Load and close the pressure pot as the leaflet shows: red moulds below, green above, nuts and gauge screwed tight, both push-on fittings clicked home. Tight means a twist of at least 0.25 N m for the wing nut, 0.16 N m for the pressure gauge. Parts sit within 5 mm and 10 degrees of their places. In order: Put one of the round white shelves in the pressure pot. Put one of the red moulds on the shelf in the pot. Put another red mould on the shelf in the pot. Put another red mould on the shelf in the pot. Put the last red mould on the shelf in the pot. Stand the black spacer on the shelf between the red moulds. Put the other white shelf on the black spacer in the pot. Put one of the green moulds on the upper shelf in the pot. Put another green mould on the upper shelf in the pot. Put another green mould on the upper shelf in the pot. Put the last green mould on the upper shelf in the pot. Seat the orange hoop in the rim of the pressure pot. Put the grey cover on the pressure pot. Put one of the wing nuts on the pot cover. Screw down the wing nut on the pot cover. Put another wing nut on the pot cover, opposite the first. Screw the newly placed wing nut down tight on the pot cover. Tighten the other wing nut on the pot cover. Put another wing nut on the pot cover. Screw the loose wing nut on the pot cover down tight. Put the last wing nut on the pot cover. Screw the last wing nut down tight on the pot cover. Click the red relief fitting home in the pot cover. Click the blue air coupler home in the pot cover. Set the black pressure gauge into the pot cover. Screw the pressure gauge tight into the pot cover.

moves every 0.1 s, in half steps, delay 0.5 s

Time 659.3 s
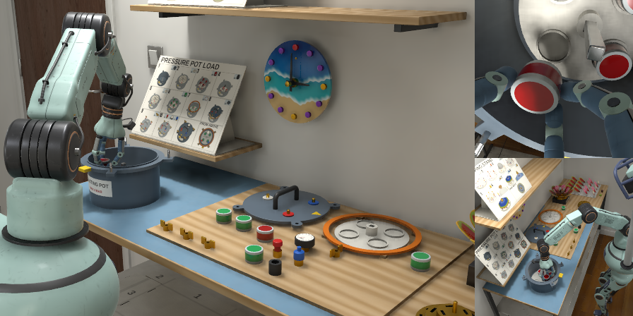C517 R396642677479598497541506409035t500454647i512507648m488508648e409537603

R499512503
R499526503501498502500
R501538502
R501544502503498501500
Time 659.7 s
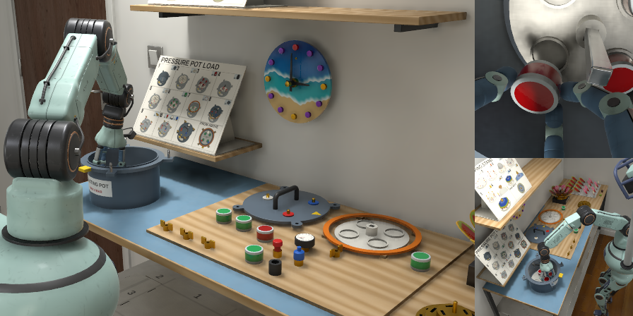C517 R396647677479598498541507409035t500454647i512507648m488508648e410539604

R501536502502498499500
R500526500
R500516500
R500514500
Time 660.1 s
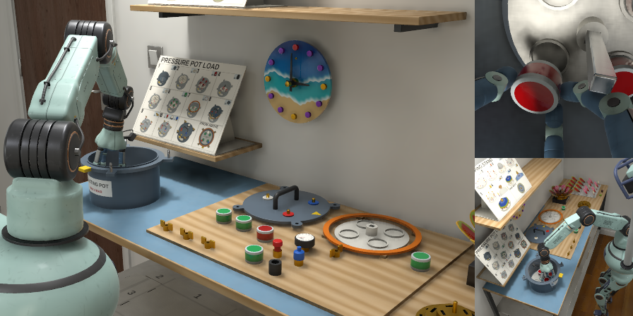C517 R396650677478598498541507409035t500454647i512507648m488508648e410541605

hold
hold
hold
R500500500
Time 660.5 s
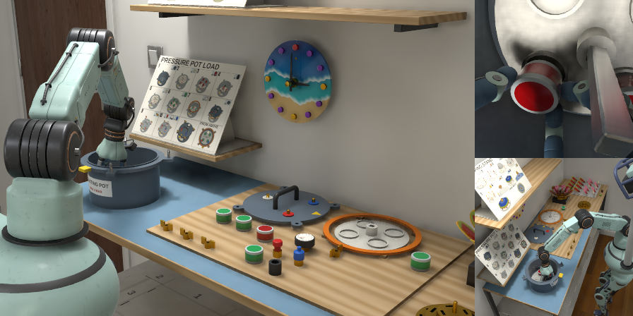C517 R396658677478598498542508410035t500454647i512507648m488508648e410545607

Rt500491500i502501500m501500500
Rm501500500
Rt500491500m499500500
Rt500494500m499500500
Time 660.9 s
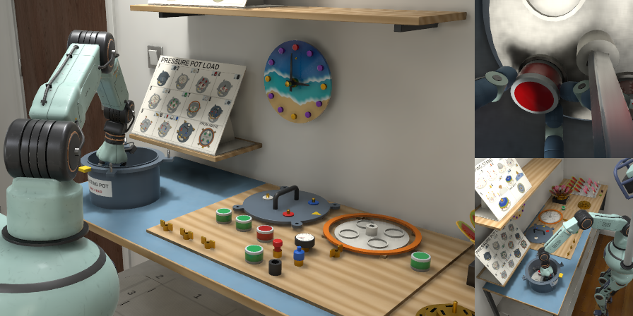C517 R396660677478598499542508410035t500454647i512507648m488508648e410546608

Rt500498500
Rt500501500
Rt500502499i500500499m498501499
Rt500502499i501500499m498501500
hold
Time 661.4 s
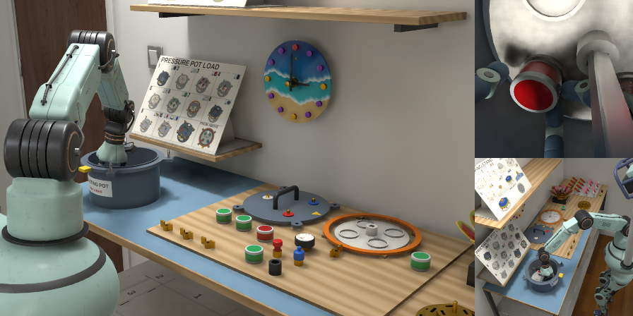C517 R396660677478598499542508410042t500445647i514508648m488508648e410546608

Rt500501500m499500500
Rm499500499
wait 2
R500480500
R502454499
R502424499
R501402497500498500500
R506394494500490500500
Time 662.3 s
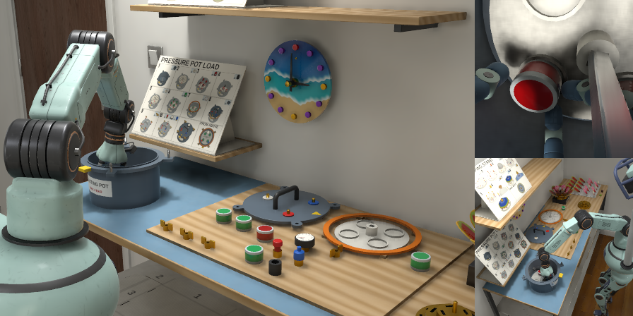C517 R396660677478598499542508410043t500446647i515508647m485508647e410546608

R516396488501480497500
R543418474502472496500
R568440457504464495500
R585468447504458495500
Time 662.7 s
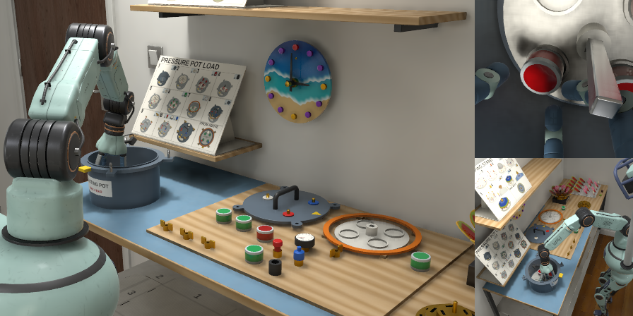C517 R397650677478598499542508410043t500446647i515508647m485509647e410541605

R592490443503454494500
R592506443503452494500
R590514444503450494500
R593518441502448492500
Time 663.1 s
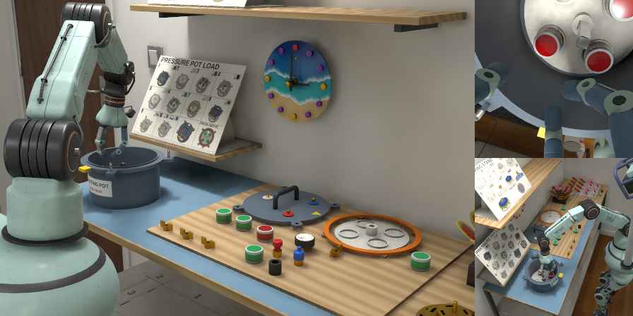C517 R401629674480598498554509416043t500446647i515508647m485509647e411528598

R589520443501448493500
R589520445501446493500
R590520444501444493500
R592522443499442494500
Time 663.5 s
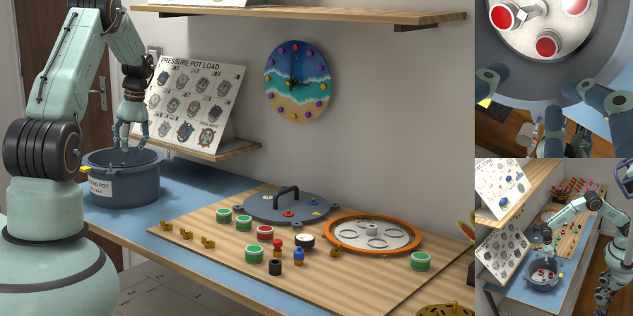C517 R420625662485599496579509439043t500446647i515508647m485509647e419520590

R590522444497444495500
R589520443497444495500
R592520443497444495500
R589520443495444496500
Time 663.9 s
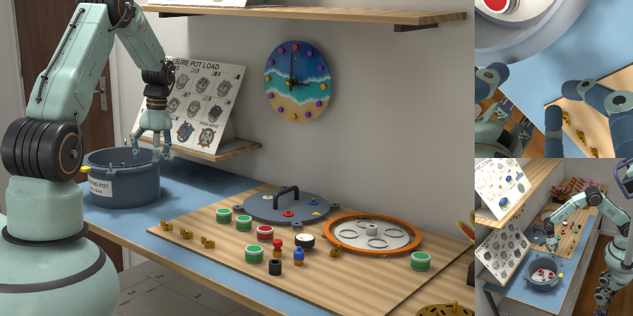C517 R440630650492599494596506474043t500446647i515508647m485509647e426517585

R589520445495444496500
R592520443494446497500
R591520442493448495500
R590522444493450495500
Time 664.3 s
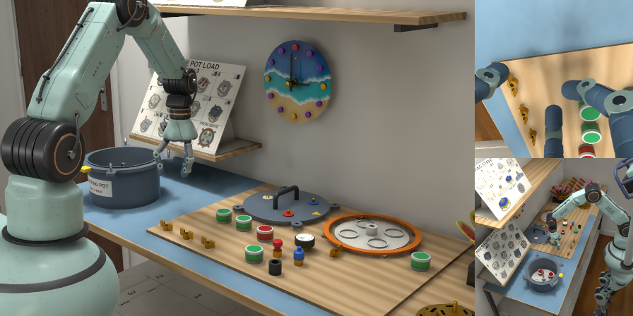C517 R460634637499600491598503517043t500446647i515508647m485509647e434517581

R590522444492452498500
R590522444492454498500
R589524443492456498500
R583528448494462497500
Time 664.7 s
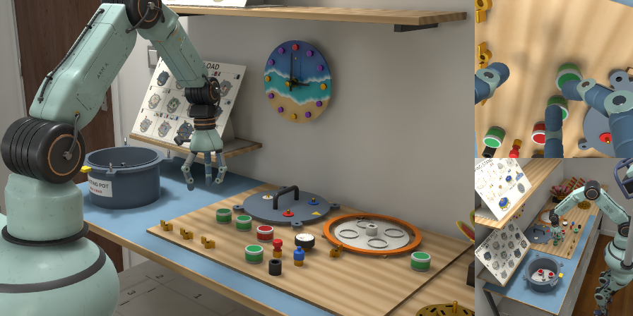C517 R481639624505599489583502556043t500446647i515508647m485509647e442518577

R571528455494470497500
R548524471495480498500
R525520483496488498500
R510510494
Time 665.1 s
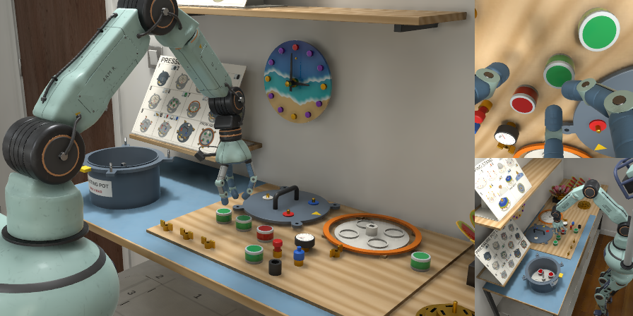C517 R500644612511598487558504581043t500446647i515508647m485509647e451521574

R503504498
hold
hold
R497514499
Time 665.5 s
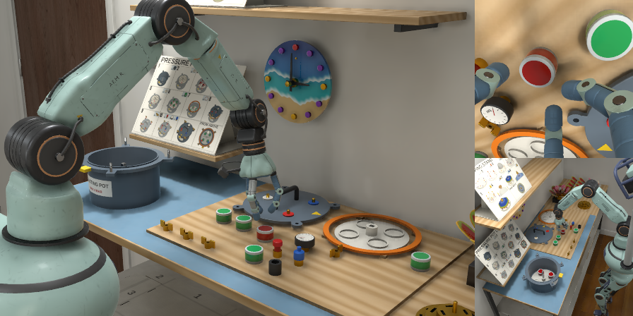C517 R516649602515598486538508592043t500446647i515508647m485509647e459526571

R496528498501500502500
R498538497
R501538497
R499532498
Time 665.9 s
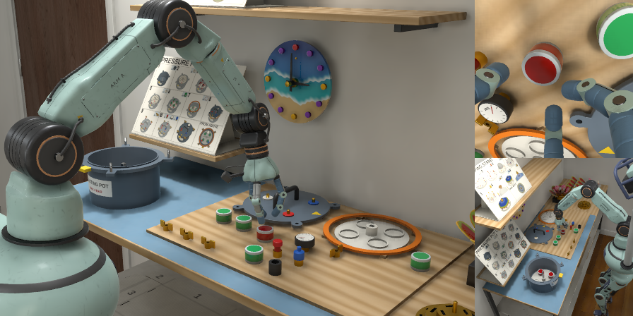C517 R517651601517598485536508593043t500446647i515508647m485509647e460527571

R500520500
R500510500
R500504500
hold
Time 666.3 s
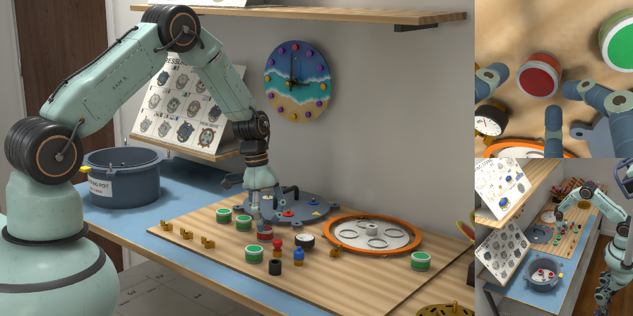C517 R517657601516598486536508593043t500446647i515508647m485509647e462530572

hold
Rt500507500i498499500m502499500
hold
Ri498499500m502499500
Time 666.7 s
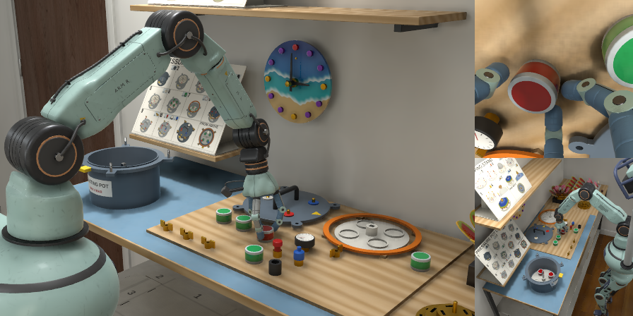C517 R517661601516598486536508593043t500446647i515508647m485509647e464533573

Ri498499500m502499500
Ri498499500m502499500
Rt500502500i498499500m502499500
Rt500503500i498499500m502499500
Rt500504499i497499500m502499500
Rt500505499
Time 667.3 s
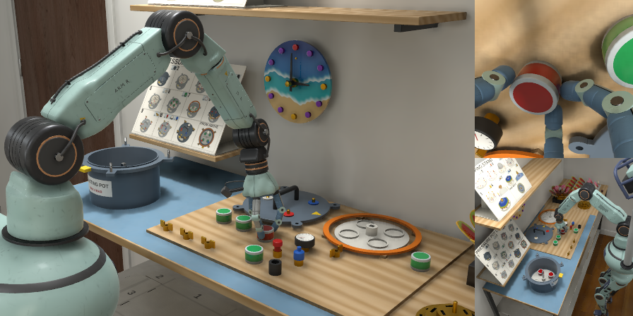C517 R517661601516598486536508593037t500452647i514508647m486508647e464533573

hold
Rm502498500
Rt500503500i497498500
R500498500
R500482500500498500500
R497460502501494502500
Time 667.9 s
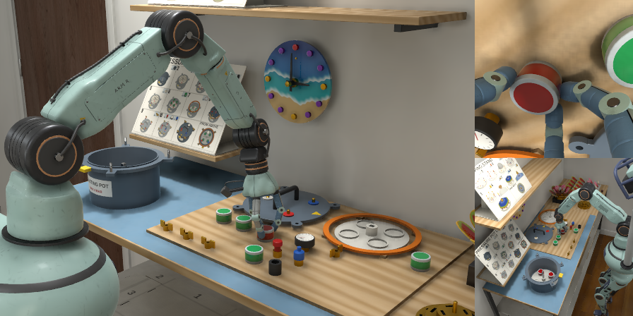C517 R517661601516598486536508593035t500453646i512507648m487508648e464533573

R485434513500482504500
R469418527498472505500
R449424540499466507500
R436438553499464507500
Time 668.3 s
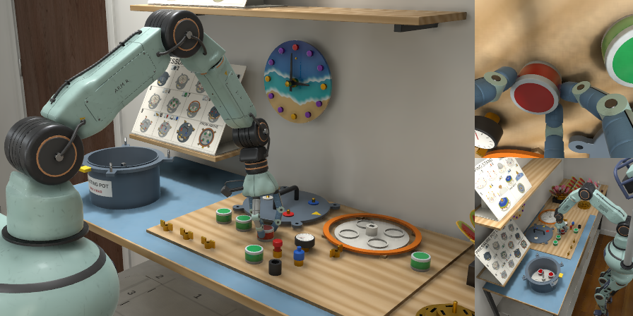C517 R517660601516598486535508593034t500454646i512508649m487508649e464533573

R428452559499460507500
R424466564500458509500
R422474565500456509500
R421480568501454506500
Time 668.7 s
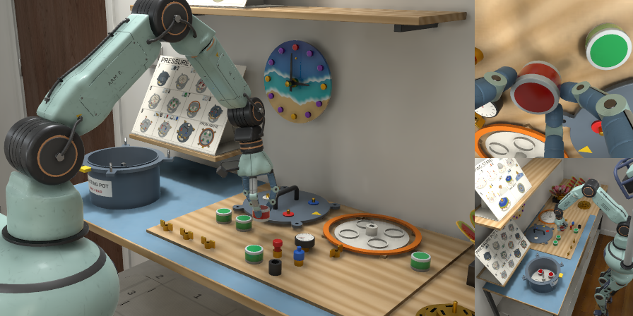C517 R512646605515598488520509598034t500454647i511508649m487508649e458524571

R419484569503452505500
R418484567502450508500
R418484567501448506500
R420484566503450505500
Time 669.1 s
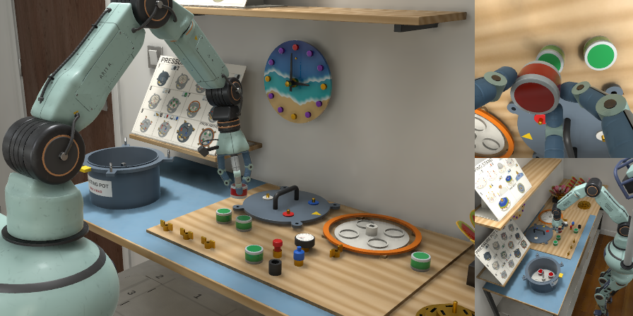C517 R496636618512599493489509599034t500454647i511508649m487508649e447517572

R418484570505448504500
R420486566505448504500
R418484567505446502500
R418484567505448502500
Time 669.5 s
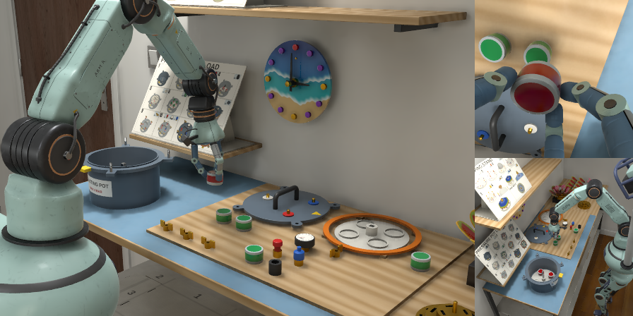C517 R478632633510599498454506588034t500454647i511508649m487508649e439515575

R419484569505450502500
R418486570505450502500
R418486567506450499500
R418484567506450499500
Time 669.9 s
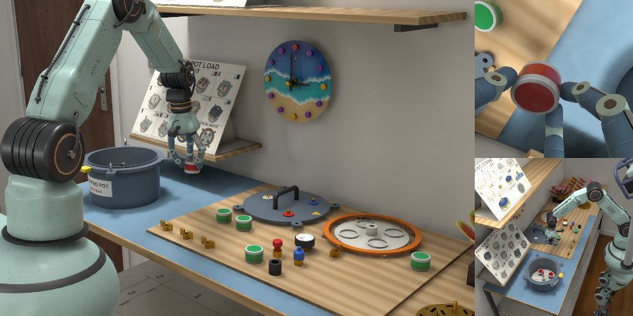C517 R460629648507600504423503563034t500454647i511508649m487508649e431515579

R418484567506452499500
R419486569508454498500
R419490569507458496500
R418494567507460496500
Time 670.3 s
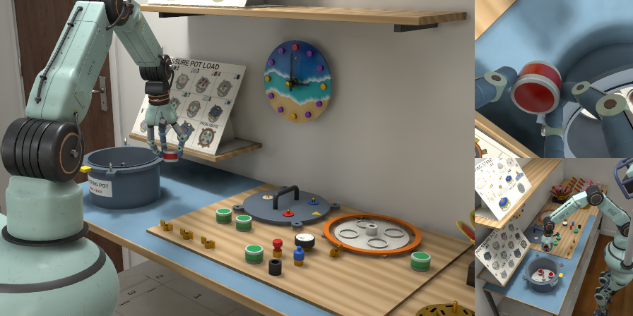C517 R442626663504599510405501530034t500454647i511508649m487508649e424516584

R420506566507462496500
R424522564507464496500
R444552548505472497500
R464578530503478498500
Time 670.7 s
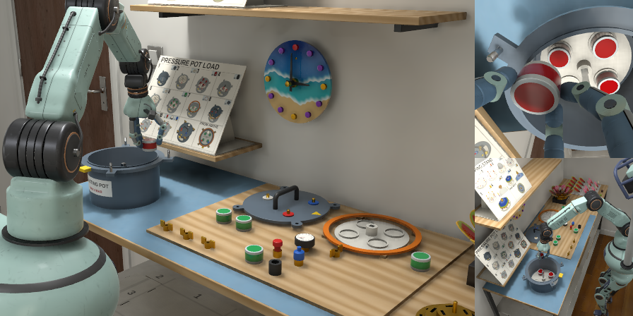C517 R424622678502599516400503494034t500454647i511508649m487508649e417520590

R485590513504488500500
R496590505503496501500
R500566500
R500540500
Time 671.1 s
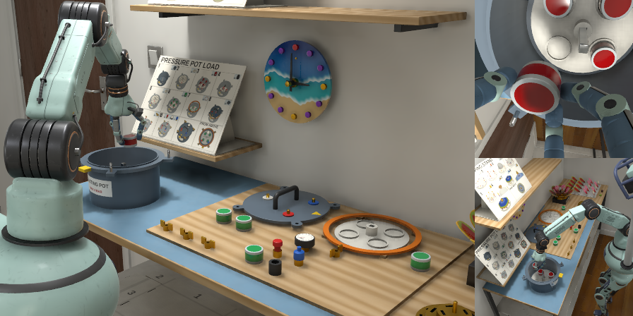C517 R407626692500598520406507467034t500454647i511508649m487508649e409529598

R502518499
hold
hold
hold
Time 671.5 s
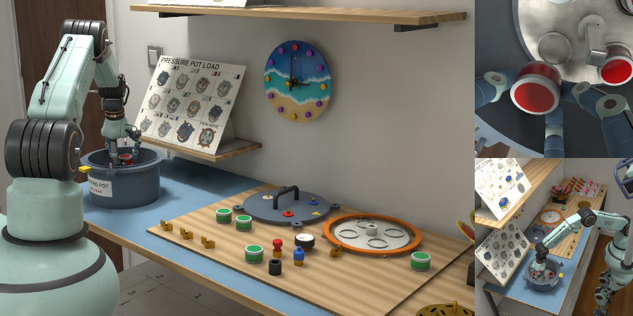C517 R404644695499598521409507460034t500454647i511508649m487508649e407540605

R499512498
R500526496
R500540496
R501542497502502499500
R501536497
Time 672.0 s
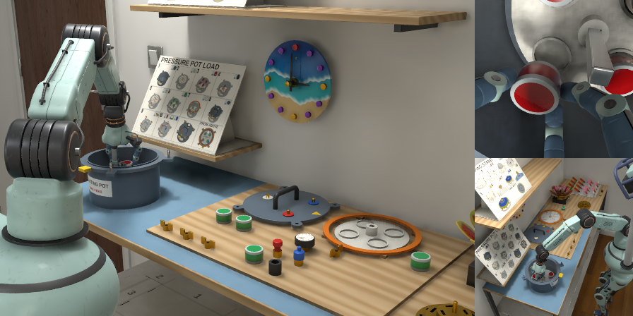C517 R404648695499598521409508460034t500454647i511508649m487508649e407543606

R499526498
R500518500
R500512500
R500508500
